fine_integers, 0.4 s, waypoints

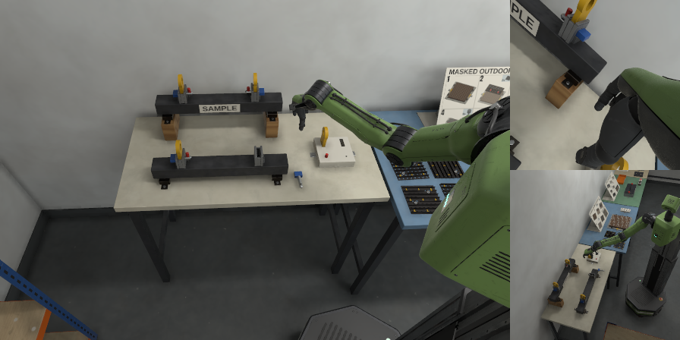R 582 -445 184, -1 -3 -100, 69 -72 2, 41, tips 15 8 125, 15 85 125, 6 43 74, -10 40 66. Base. Camera 247 431 1006, 32 -55 -77, -85 -52 2
58208,-44476,18440,28895,11645,-327,4096,1507,833,12453,1527,8521,12537,640,4337,7410,-978,4038,6580,0,0,0

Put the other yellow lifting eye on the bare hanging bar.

58258,-44358,18514,28892,11655,-325,4095,1511,827,12453,1529,8539,12538,639,4329,7411,-980,4053,6549,4,0,-1393
